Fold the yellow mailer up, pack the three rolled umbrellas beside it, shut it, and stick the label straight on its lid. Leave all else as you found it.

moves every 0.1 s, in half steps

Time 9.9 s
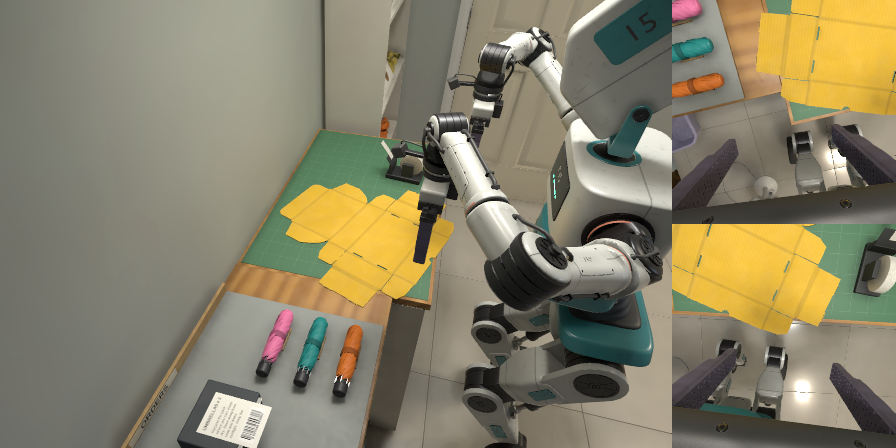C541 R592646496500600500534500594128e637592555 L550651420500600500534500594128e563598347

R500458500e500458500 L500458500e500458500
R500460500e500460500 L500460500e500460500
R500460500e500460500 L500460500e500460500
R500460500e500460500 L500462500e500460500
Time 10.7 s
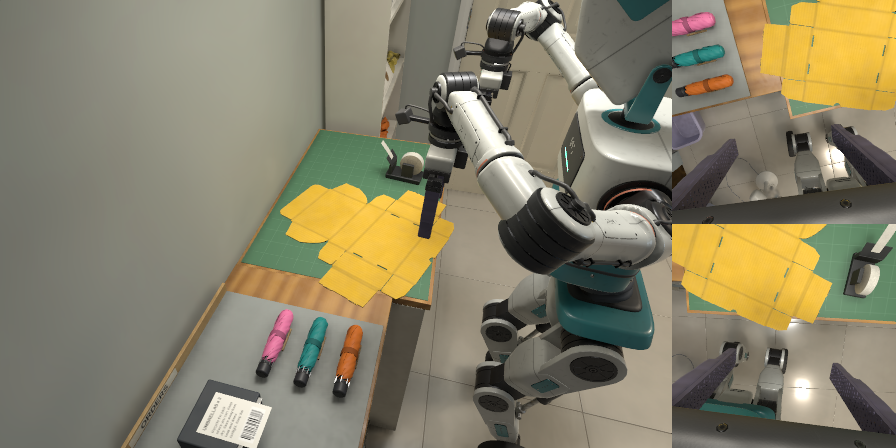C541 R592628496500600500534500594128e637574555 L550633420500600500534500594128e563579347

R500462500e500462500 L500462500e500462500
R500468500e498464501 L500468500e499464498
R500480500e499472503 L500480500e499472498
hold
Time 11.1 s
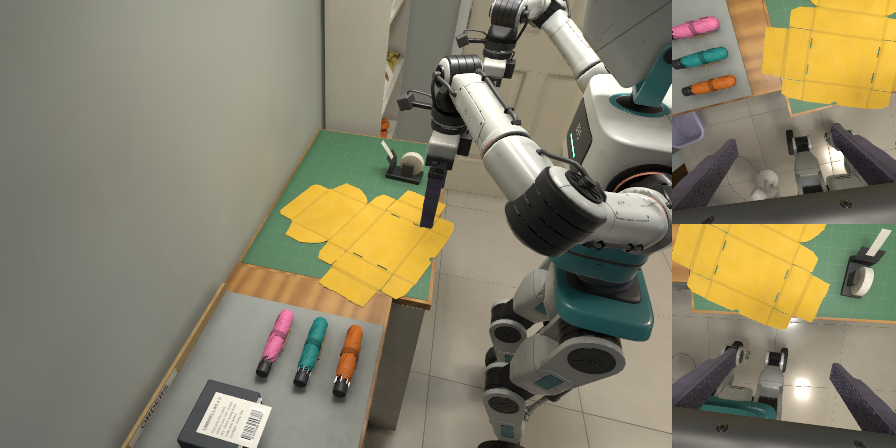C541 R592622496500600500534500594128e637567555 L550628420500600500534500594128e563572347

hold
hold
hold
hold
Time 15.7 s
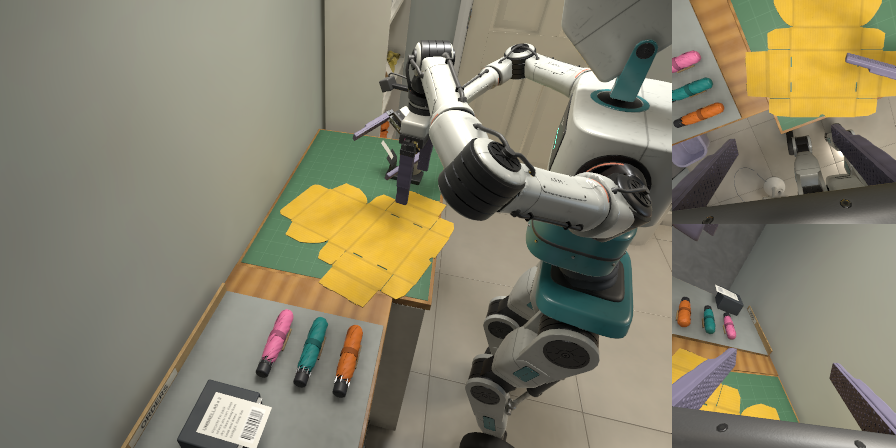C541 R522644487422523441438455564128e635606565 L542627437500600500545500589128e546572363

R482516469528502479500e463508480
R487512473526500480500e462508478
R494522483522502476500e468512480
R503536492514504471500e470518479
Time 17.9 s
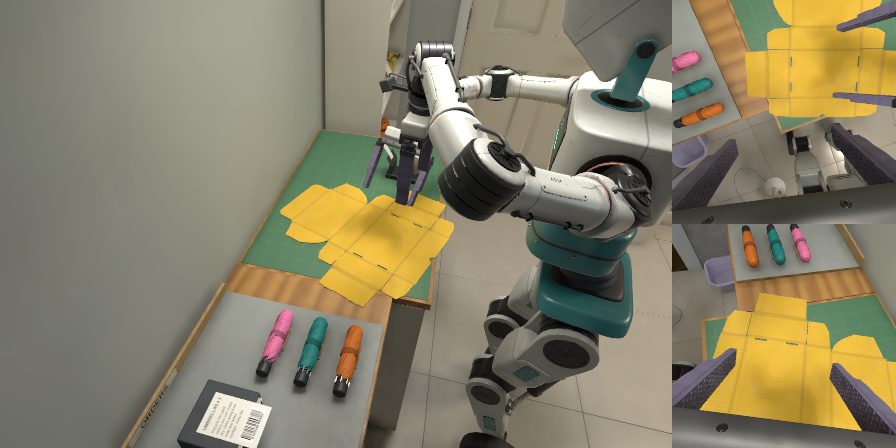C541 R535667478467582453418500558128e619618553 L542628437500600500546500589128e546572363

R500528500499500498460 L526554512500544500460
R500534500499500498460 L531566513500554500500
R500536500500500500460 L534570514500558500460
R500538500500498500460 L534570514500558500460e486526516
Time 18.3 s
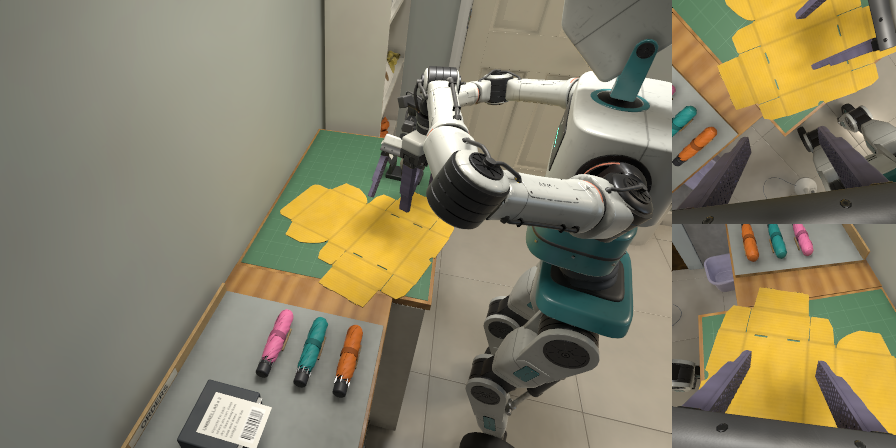C541 R535674478467582453418501558083e619621552 L548642440500600500577500564085e543578365

R502542499500498500460 L534570514500558500460e487524518
R500544500500500500460 L534570514502558499460e487526520
R501546502500502500460 L534572514502558499460
R500546500501500502478 L534572514500560500475
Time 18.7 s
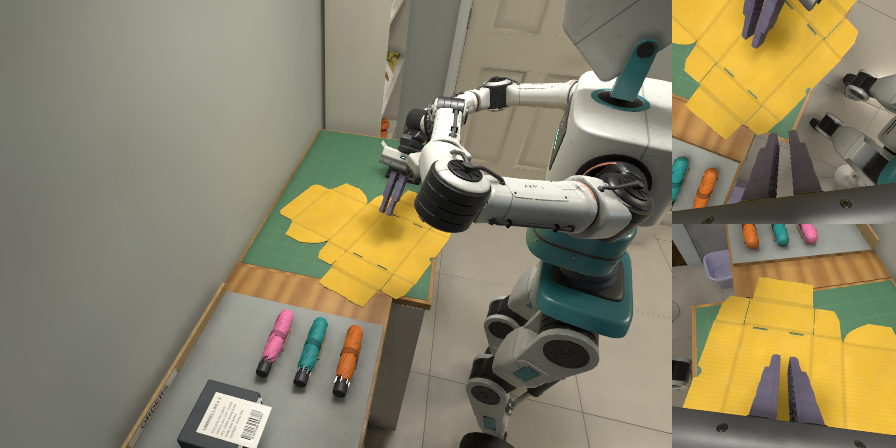C541 R535683478467582453418501557001e620626551 L556658443500600500597500524004e540584370

R500546500 L535570516500560500500
R500544500500500500500 L534570514500558500500
R500542500 L534570514502558499500
R500540500 L534576514502558499500e492534538
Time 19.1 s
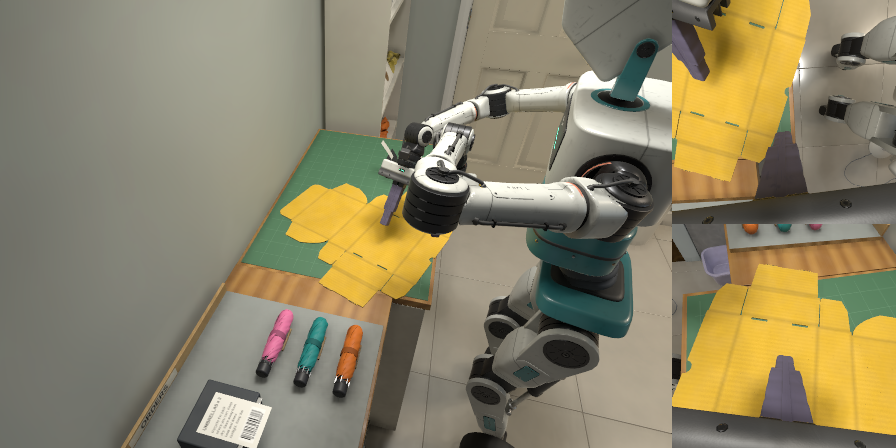C541 R535693478468582453418500557000e621631549 L564674446500600500598500478000e537592378

R500538500 L531584513500554500500e493536544
R501532502 L523592511501538502500
R501526502 L513596507503522501500
R500522500 L505582502502510499500
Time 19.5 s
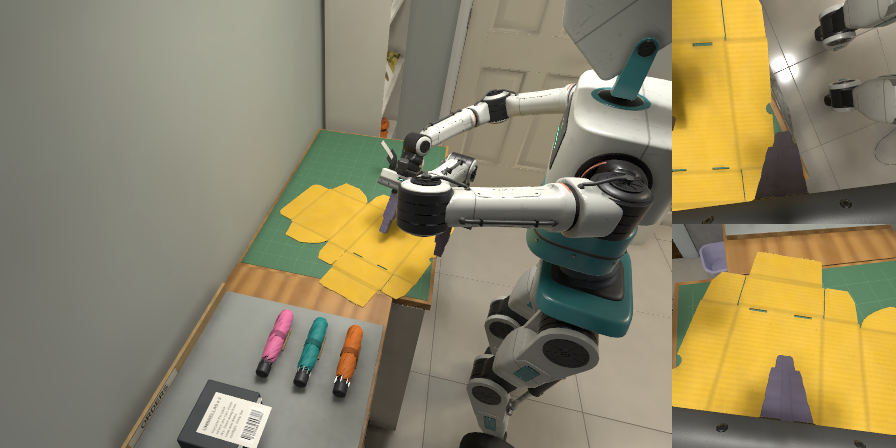C541 R535701478468582453418500557000e621634547 L569694448500600500586500449000e536603386

R499524498 L500558500
R500528500 L500530500
R500532500
R505532497
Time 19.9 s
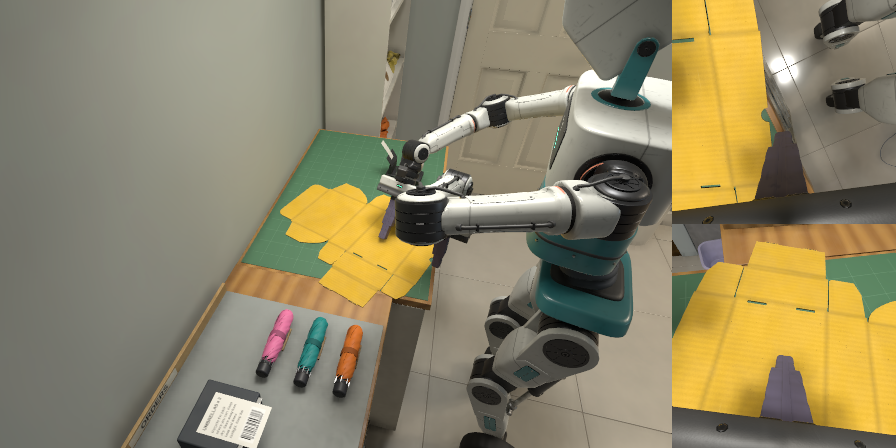C541 R535706478468582453418500557000e622637546 L569702448500600500585500448000e536608387

R509534496
R511536495
L496502500
hold
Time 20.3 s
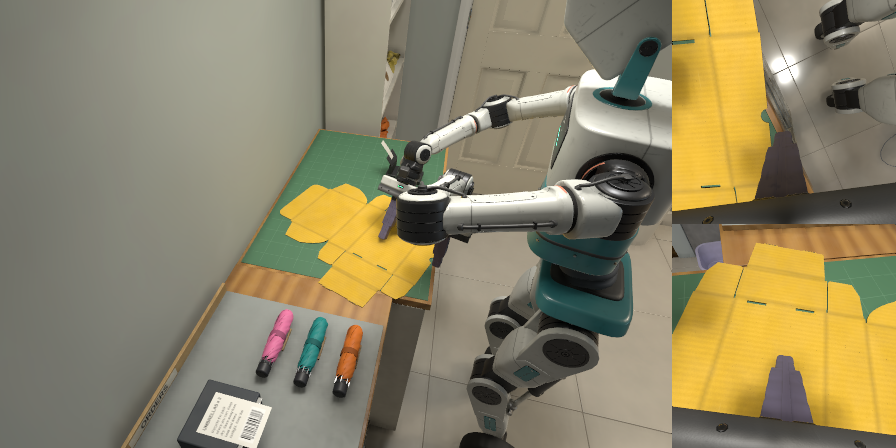C541 R535706478465581452418499557000e623637546 L569702448500600500586500448000e536608387

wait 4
L496500500
hold
L496500502
hold
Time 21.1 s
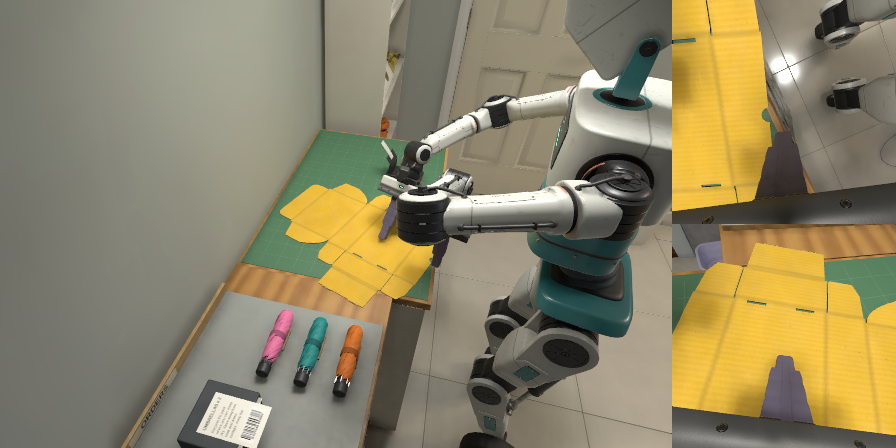C541 R535706478465581452418499557000e623637546 L569702448500600500586500448000e536608386

hold
L494524501
L493544504
L493534504
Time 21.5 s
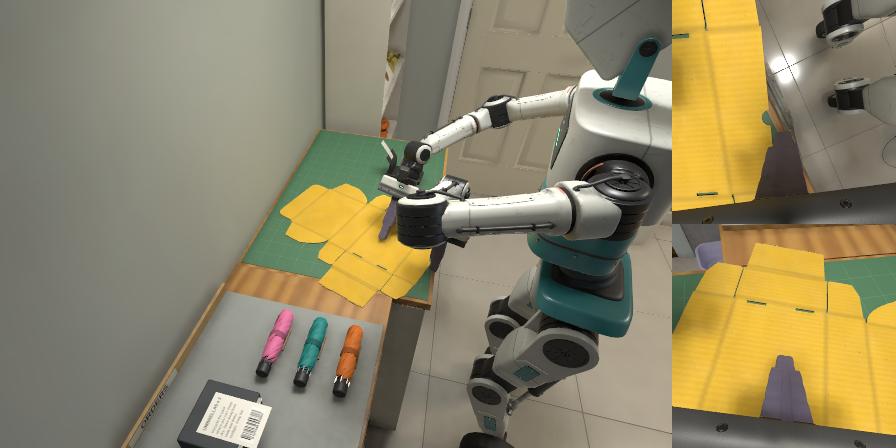C541 R535706478465581452418499558000e623637546 L568708449500600500586500448000e536610387

L491516504
L489506505
L489502505
L487502506
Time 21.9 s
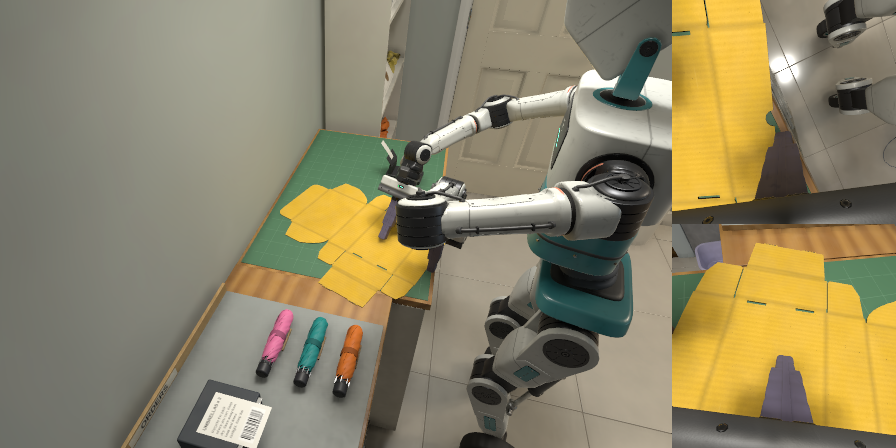C541 R535706478465581452418498558000e623637546 L567708450500600500586499448000e536611388

L488502508502500499500
L488502508514500493500e500496469
Re495506494 L488500508527500487500
L488498508532502484500
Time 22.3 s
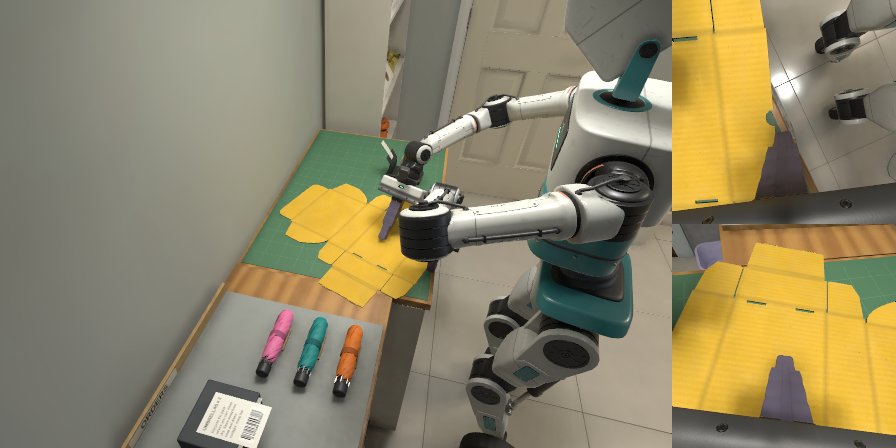C541 R535706478465581453418498558000e622637546 L567708450509599511585498447000e537611380

L488498508532504484500
L487498509527512487500
L486498507521520492500
L484498508520514508500
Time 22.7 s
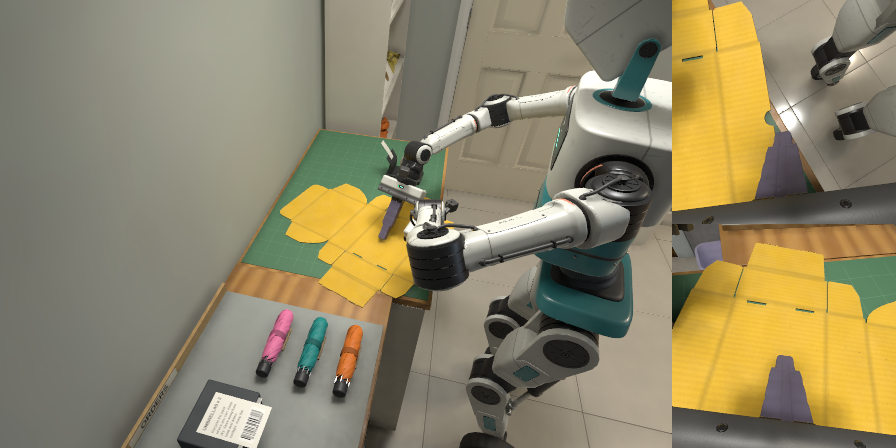C541 R535706478465581452418498558000e622637547 L567707450520594526579500439000e539612366

L485498510521504525500
L485496510523500533500
L485492510524500530500
L484484512516500519500
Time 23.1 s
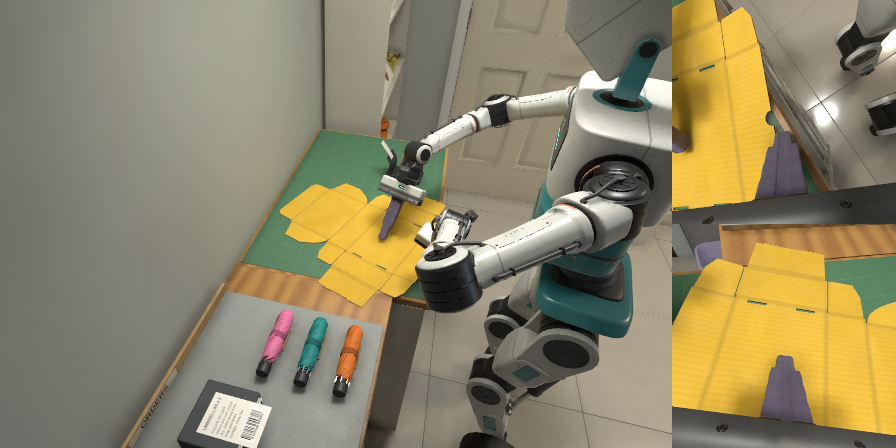C541 R535706478465581452418498558000e622637547 L566707450503592539576523440000e542615358

L482476513
L477472516
L474470520
L469470522
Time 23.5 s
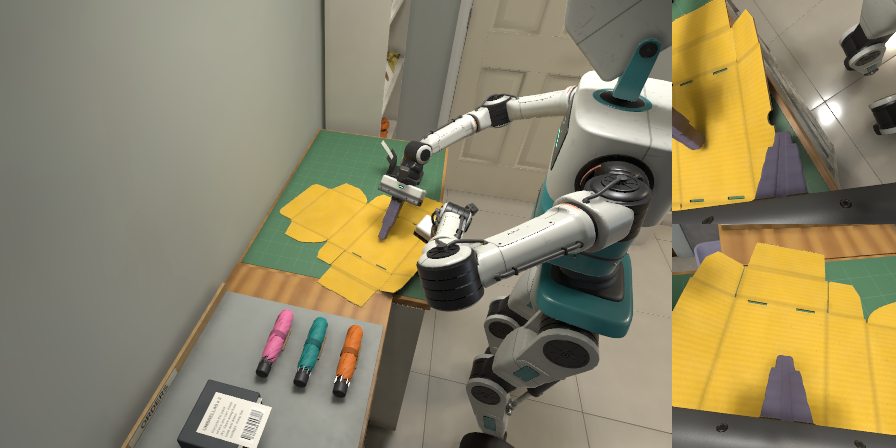C541 R535706478465581453418498558000e622637547 L565702451501591540576525440000e542612357

L464472527502500504500
L456474533495498498500e483468533
L449478537489496492500
L445488538484494490500
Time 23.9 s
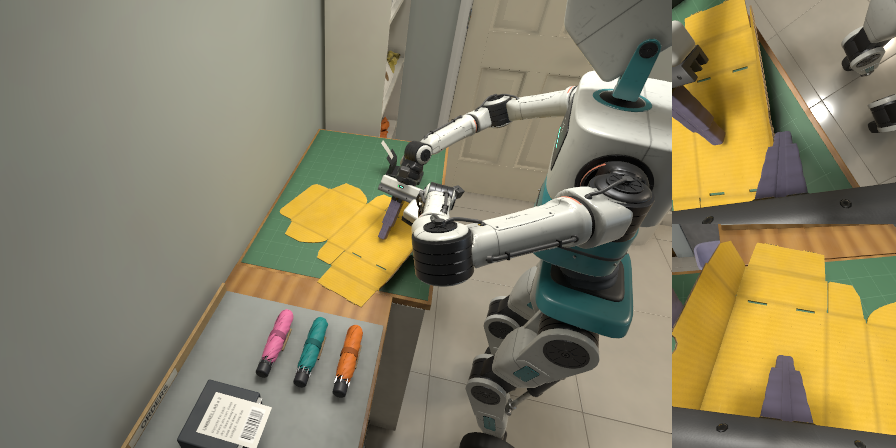C541 R535706478465581453418498558000e622637547 L557695457505594534578517440000e539606364

L450496534480494487500
L452502533479494486500
L452508533482494487500
L457516530489496492500
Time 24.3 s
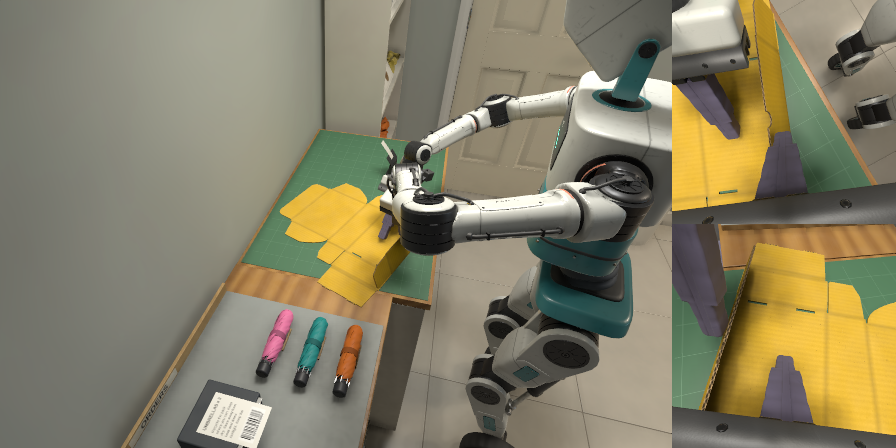C541 R535706478465581453418498558000e622637547 L549695463513597521581501442000e536605378

L461520526
L468520520
L475516517
L478512513
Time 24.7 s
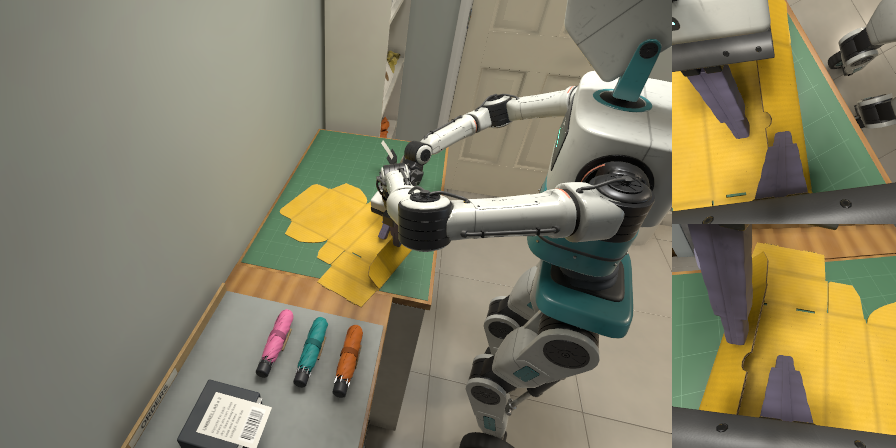C541 R535706478465581453418498558000e622637547 L545699466515597518582498442000e536607383

L485506510502498504500
L504490494499488503500e499480489
L526474476496474502500
L548478456493468499500
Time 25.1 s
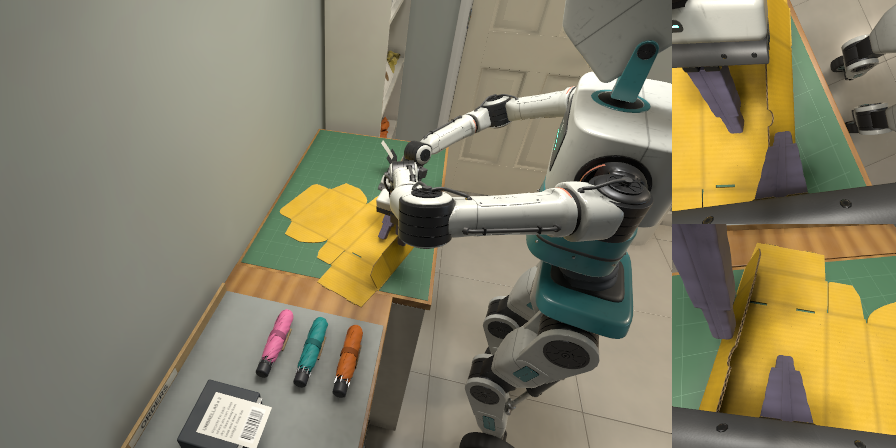C541 R535706478465581452418498558000e622637547 L549696463512598518588497453000e536604381

L555496444490466498500
L545514442488464499500
L530520447488466499500
L515516468493480499500
